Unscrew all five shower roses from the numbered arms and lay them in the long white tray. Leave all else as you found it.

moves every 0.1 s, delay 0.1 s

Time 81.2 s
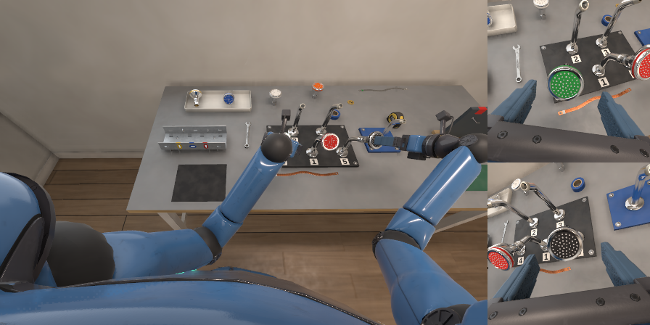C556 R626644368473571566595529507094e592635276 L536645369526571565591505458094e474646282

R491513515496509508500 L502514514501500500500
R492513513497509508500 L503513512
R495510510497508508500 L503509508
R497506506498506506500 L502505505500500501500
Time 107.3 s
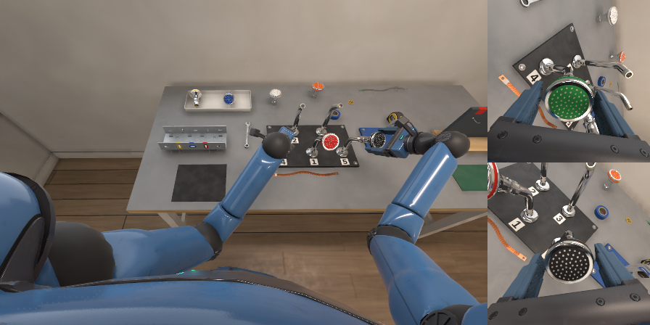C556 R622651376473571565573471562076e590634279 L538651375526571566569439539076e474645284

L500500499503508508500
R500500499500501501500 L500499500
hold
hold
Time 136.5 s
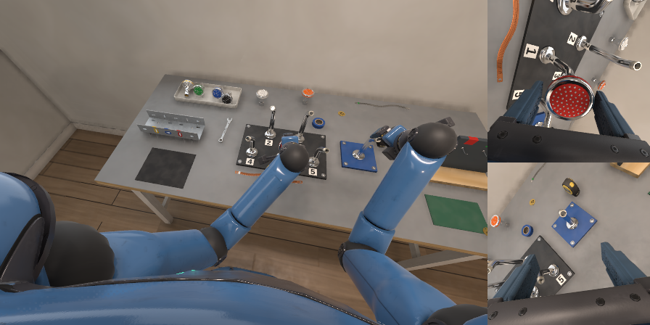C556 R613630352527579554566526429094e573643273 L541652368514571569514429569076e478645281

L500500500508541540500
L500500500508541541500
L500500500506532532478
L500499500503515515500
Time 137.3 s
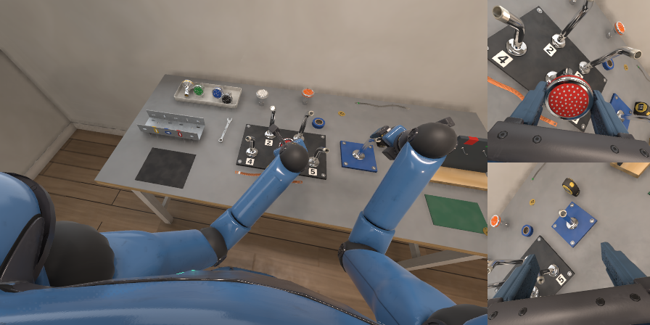C556 R613630352527579554566526429094e573643273 L541652368514571569589460523065e478645281

L500500500498490491500
L500500500495474474500
L500500500493463463500
L500500500492459460500
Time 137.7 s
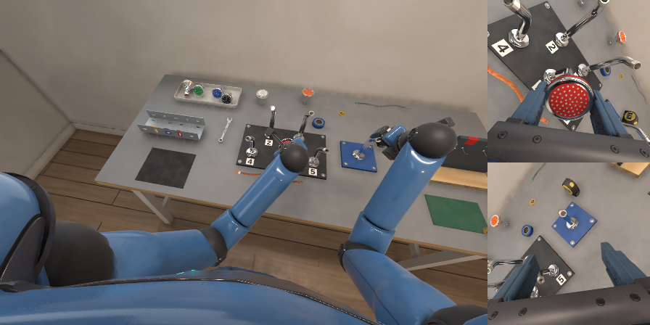C556 R613630352527579554566526429094e573643273 L541652368514571569574446540064e478645281

L500500500492459459500
L500500500492459459500
L500500499492459459500
L500500499492459459500
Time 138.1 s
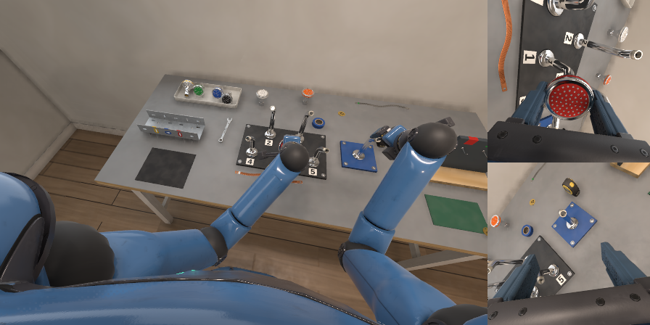C556 R613630352527579554566526429094e573643273 L541652368514571569496430572064e478645281

L500501499492459460500
L500501499492459460500
L500501499492458459500
L500501499492458459500
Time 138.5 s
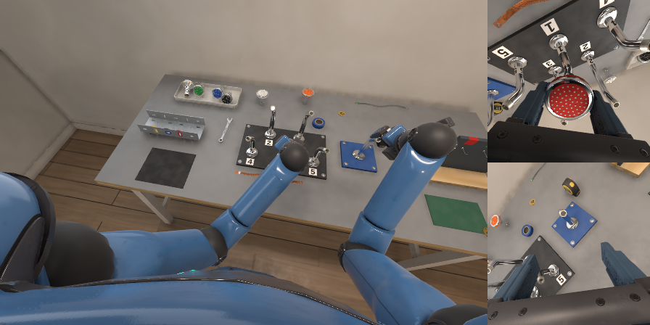C556 R613630352527579554566526429094e573643273 L541652369514571569421466551064e478645281

L500501498492459460500
L500501498492459460500
L501501498492459460500
L501500498492459460500
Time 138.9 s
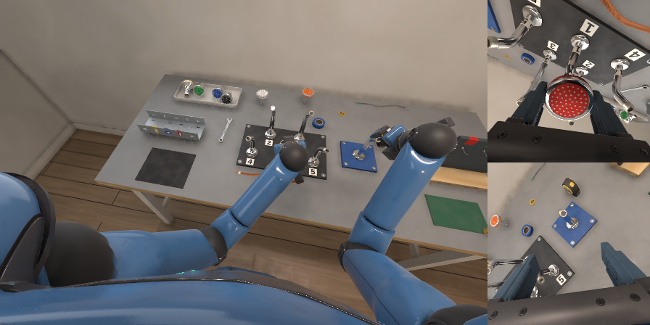C556 R613630352527580554566526429094e573643272 L541651368514571569404527492064e478645281

L501500497492459460500
L501499497492459459500
L501499496492459459500
L501498496492459459500
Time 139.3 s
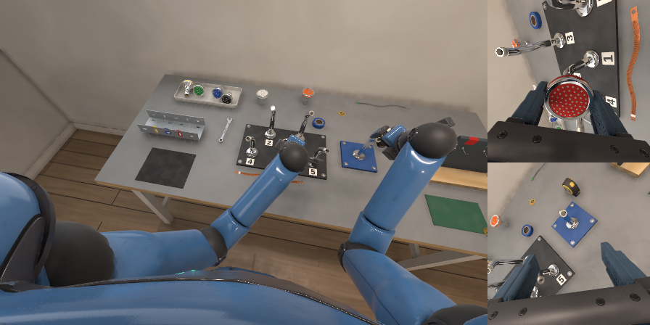C556 R613630352527580554566526429094e573643272 L540652368514571569469570435064e478645280

L502497496492459459500
L502496496492459459500
L501496496494468469500
L501496496497485485500
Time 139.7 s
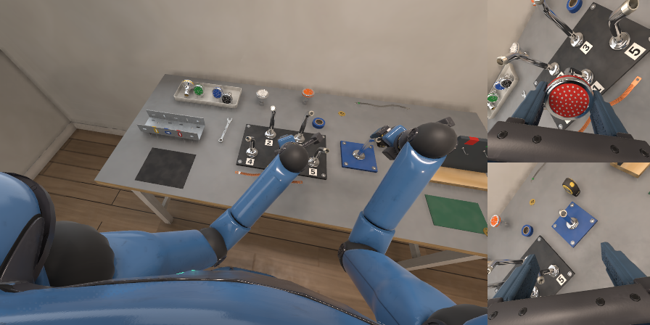C556 R613630352527580554566526429094e573643272 L540652368514571569544558432064e478645280

hold
hold
L501496496500501500512
hold
hold
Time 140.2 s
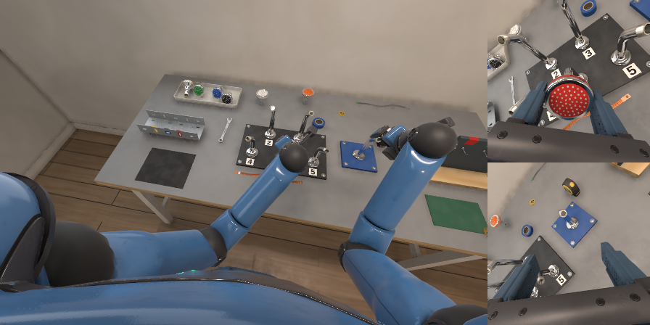C556 R613630352527580554566526429094e573643272 L540652368513571569560549437064e477645280

L501496496
L500499499501503503500
L500500501504517517500
L500501501506533533500
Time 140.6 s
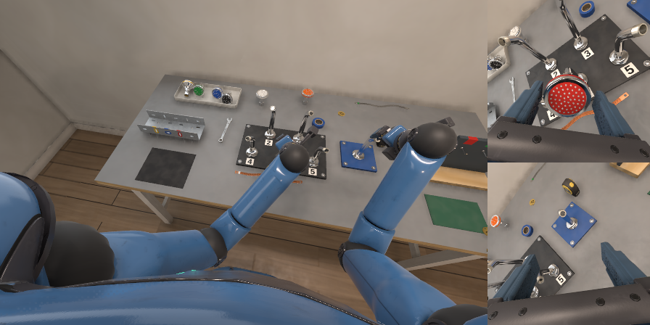C556 R613630352527579554566526429094e573643273 L540651367514571569558551437076e478645281

L500501500507540540500
L500500500508541540500
L500500500508542540500
L500500500508541540500
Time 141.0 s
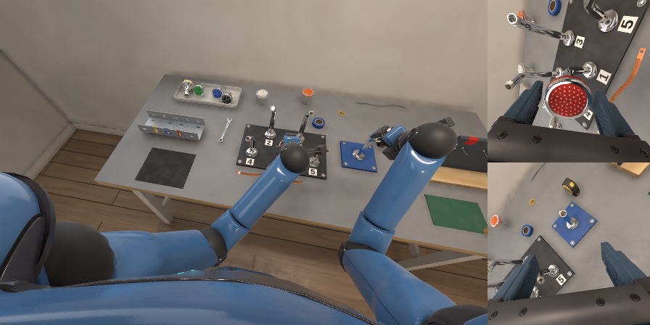C556 R613630352527580554566526429094e573643272 L541651367514571569484571431076e478645280

L500500500508541541500
L500500500508541541500
L500500501508541541500
L500500500507541541500
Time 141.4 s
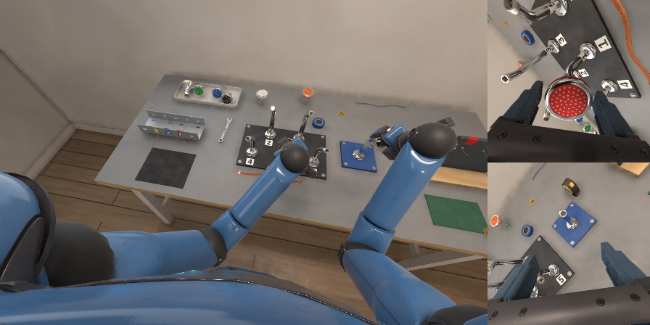C556 R613630352527579554566526429094e573643273 L541651367514570570414543473076e478645280

L500500500507541541500
L500500500508541540500
L500500500508542540500
L500500500508541540500
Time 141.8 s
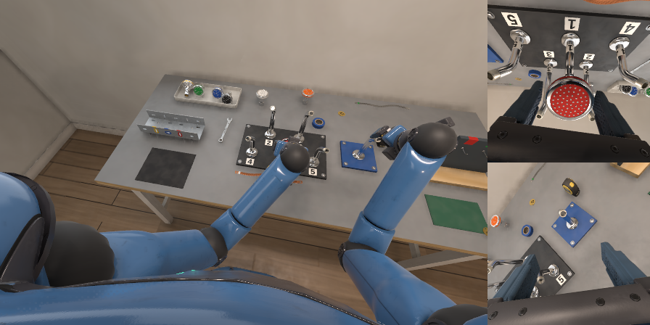C556 R613630352527579554566526429094e573643273 L541651368514571570408484535076e478645281

L500500501508541541500
L500500501508541541500
L500500500508541540500
L500500500508541540500
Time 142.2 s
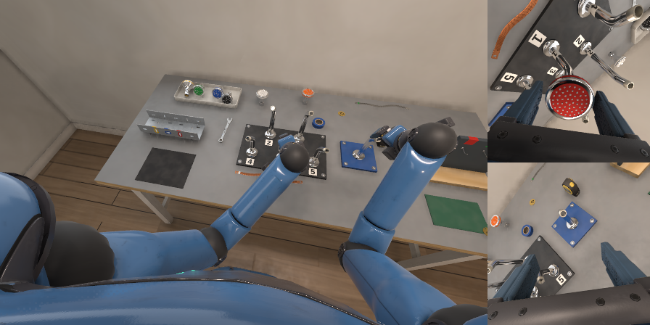C556 R613630352527579554566526429094e573643273 L541651368514571569470436571076e478645281

L499500500508541541500
L499500500508541541500
L500500500508541541500
L500500500507538538478
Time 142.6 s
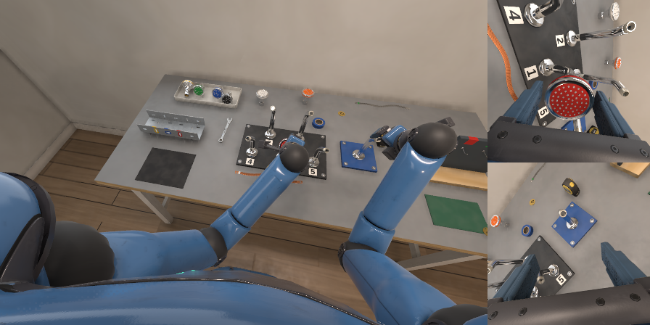C556 R613630352527579554566526429094e573643273 L541652368514571569555436554076e478645281

L500500500504524523500
L500500500502509508500
hold
hold
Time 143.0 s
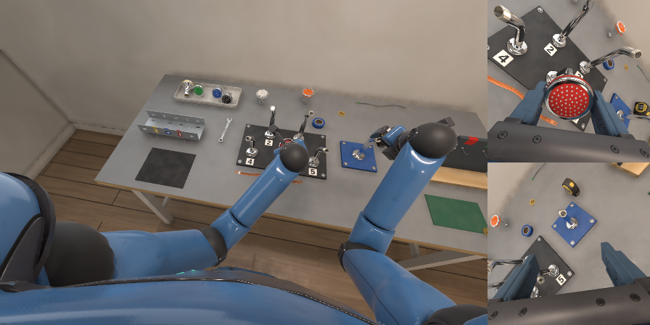C556 R613630352527579554566526429094e573643273 L541652368514571569589461523064e478645281

hold
L500499500499497496500
L500499500496482482500
L500499500494467467500
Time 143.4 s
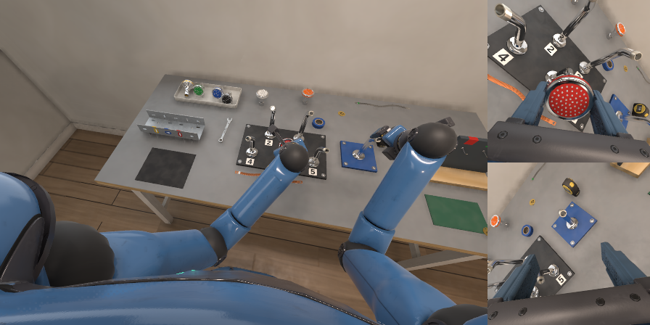C556 R613630352527579554566526429094e573643273 L541652368514571569580451534064e478645281

L500499500493460461500
L500499500492459460500
L500500500492459460500
L500500499492458459500
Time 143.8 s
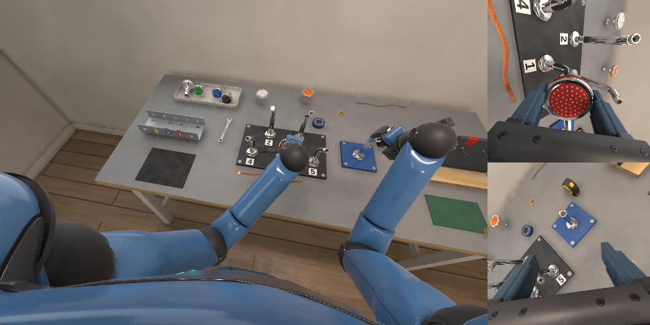C556 R613630352527579554566526429094e573643273 L541652368514571569518430569064e478645281

L499500499492459459500
L499500499492459460500
L499501499492459460500
L500501499492458460500
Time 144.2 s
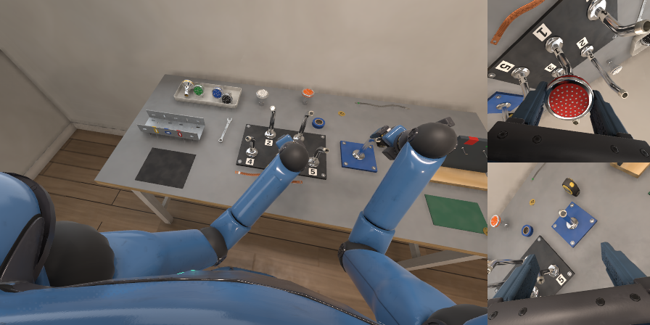C556 R613630352527579554566526429094e573643272 L541651368514571569436453561064e478645281

L500501498492458460500
L500501498492459460500
L500501498492459460500
L500501498492459460500
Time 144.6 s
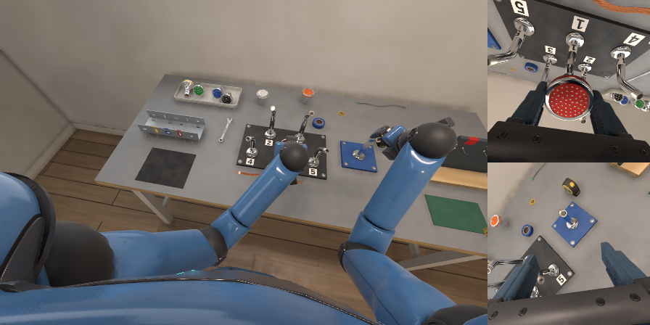C556 R613630352527580554566526429094e573643272 L541651368514571569401512508064e478645281

L501501498492459460500
L501500497492458459500
L501499497492458459500
L501499496492459460500
